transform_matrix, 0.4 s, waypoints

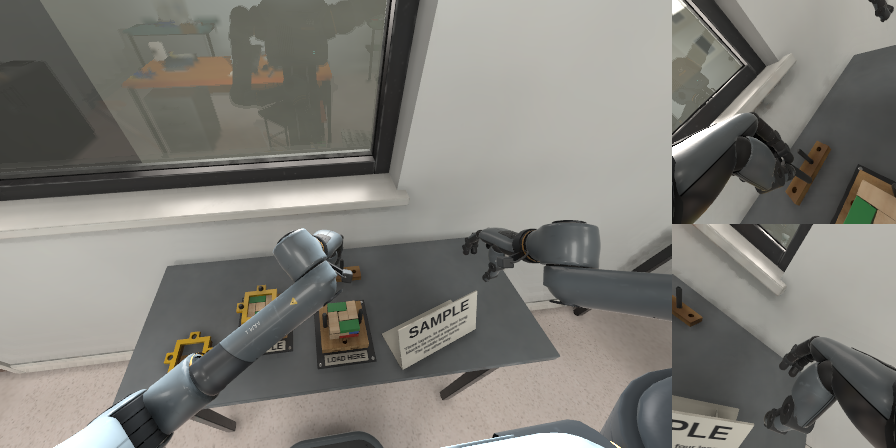R 449 -406 994, -1 1 -100, 100 -1 -1, 62, tips 16 8 123, 27 86 125, 6 86 125, -13 40 66. L 513 -53 970, 8 -4 -100, -89 45 -9, 1, tips 17 -36 123, 24 -54 124, 6 -54 124, -13 -41 58. Base. Camera 130 -11 1517, 68 -9 -72, -13 -99 0
right matrix: 0.005 1.000 -0.005 0.449 1.000 -0.005 0.007 -0.406 0.007 -0.005 -1.000 0.994; gripper: 0.062; thumb: 0.016 0.008 0.123; index: 0.027 0.086 0.125; middle: 0.006 0.086 0.125; ring: -0.013 0.040 0.066
left matrix: -0.450 -0.889 0.083 0.513 -0.893 0.448 -0.041 -0.053 0.000 -0.093 -0.996 0.970; gripper: 0.001; thumb: 0.017 -0.036 0.123; index: 0.024 -0.054 0.124; middle: 0.006 -0.054 0.124; ring: -0.013 -0.041 0.058
base: 0.000 0.000 0.000

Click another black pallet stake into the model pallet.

right matrix: 0.006 1.000 -0.005 0.449 1.000 -0.006 0.007 -0.405 0.007 -0.005 -1.000 0.994; thumb: 0.016 0.007 0.123; middle: 0.006 0.087 0.125; ring: -0.013 0.041 0.066
left matrix: -0.567 -0.821 0.070 0.416 -0.824 0.565 -0.052 -0.060 0.003 -0.087 -0.996 0.990; gripper: 0.000; thumb: 0.019 -0.060 0.113; index: 0.023 -0.042 0.119; middle: 0.006 -0.042 0.118
